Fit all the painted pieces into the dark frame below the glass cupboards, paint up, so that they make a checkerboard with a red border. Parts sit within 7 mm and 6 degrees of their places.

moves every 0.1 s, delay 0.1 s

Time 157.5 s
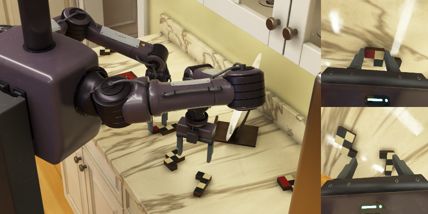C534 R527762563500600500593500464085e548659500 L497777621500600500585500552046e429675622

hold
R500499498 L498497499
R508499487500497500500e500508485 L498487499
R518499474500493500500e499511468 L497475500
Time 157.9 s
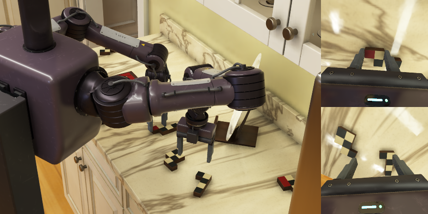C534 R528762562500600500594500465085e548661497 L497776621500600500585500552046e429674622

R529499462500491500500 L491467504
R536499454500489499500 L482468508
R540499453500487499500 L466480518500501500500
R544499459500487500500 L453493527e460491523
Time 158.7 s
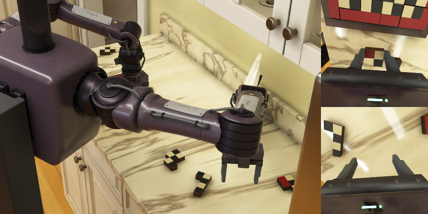C534 R566763534499600500600501498085e543667472 L469762637501600500587499550046e398664638

R560499516500487499500 L449499529
R557499522500486499500 L450499529500502500500e460494503
R551501524500487499500 L453501526
R544504522500489499500 L459503522
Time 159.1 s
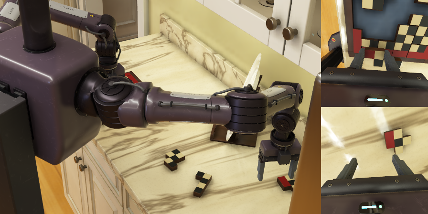C534 R593763542499600500598501518085e548665493 L448763650500600500588500548046e378662639

R528510516500493499500 L472509515
R512515508500496499500 L486513507
R503512502 L495508501501501500500
L498502499
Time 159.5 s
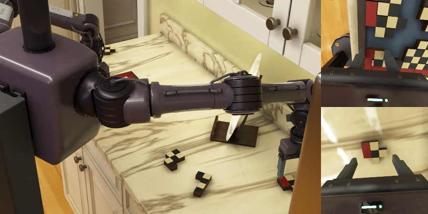C534 R604768548499600499596501527085e548669506 L438767656500600499588500548046e373664639

hold
hold
hold
hold
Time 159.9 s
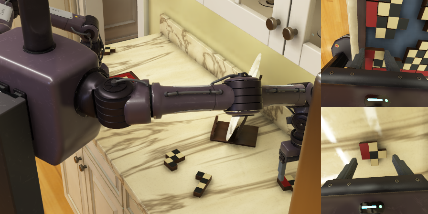C534 R604769547500600500596500527085e548669506 L438767656500600500588500547046e373664639

R498499500
L500500500
hold
hold
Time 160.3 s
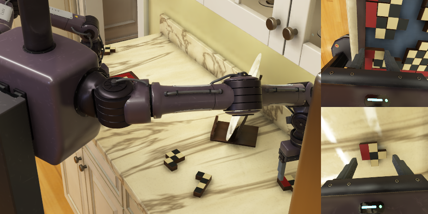C534 R604769548500600500596500527085e548669506 L438767656500600500588500547046e373664639

hold
L498500499
L498502499500499500500
L498504499
L498504499
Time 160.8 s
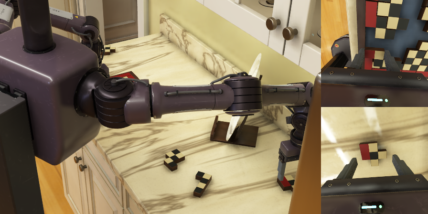C534 R604769548500600500596500527085e548669506 L438768656500600500588500548046e374664639

L498504499
L499504499
L499505499
L498505500
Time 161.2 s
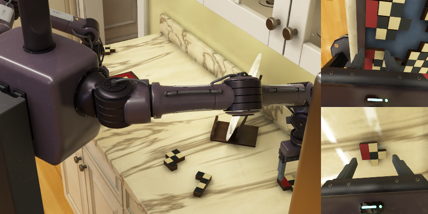C534 R604769548500600500596500527085e548669506 L438770656500600500588500548046e374665639

L498504499
L499503499
L499504498
L499504498
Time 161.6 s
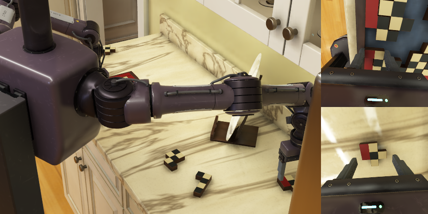C534 R604769548500600500596500527085e548669506 L438772656500600500588500548046e374666639

L498503498
L498501499
hold
hold
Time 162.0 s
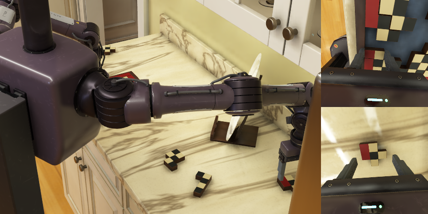C534 R604769548500600500596500527085e548669506 L438774655500600500588500548046e375667639

hold
hold
L498500499
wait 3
R497507499
R497516499501500499500
R497517499
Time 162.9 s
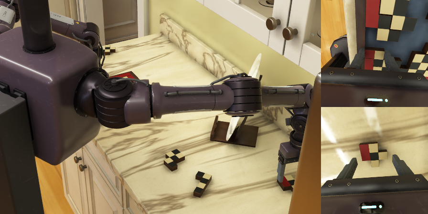C534 R604772548500600500596500527085e548671506 L438774655500600500588500548046e374667639

R498514499500500500474 L498500500500500500510
R498507500 L498500500500500500507
R498501500
hold
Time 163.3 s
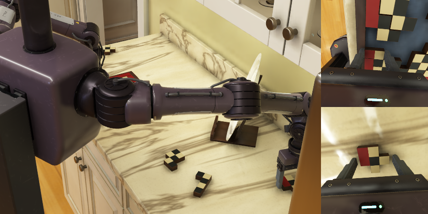C534 R604777548500600500596500527077e548673508 L438774655500600500588500548046e374667639

hold
L499500499
R498496499 L499497499
R498486499 L499487499
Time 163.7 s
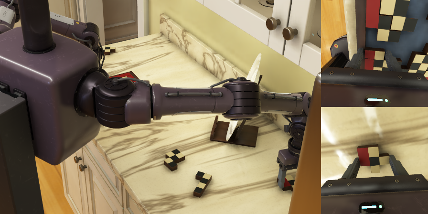C534 R604776548500600500596500527070e548673508 L437773655500600500588500548053e374667639

R497474498 L497477500500502500500
R492467493 L484474500500513500500e487483497
R484467485 L470477499500525500514
R472478473 L458486500500534500500
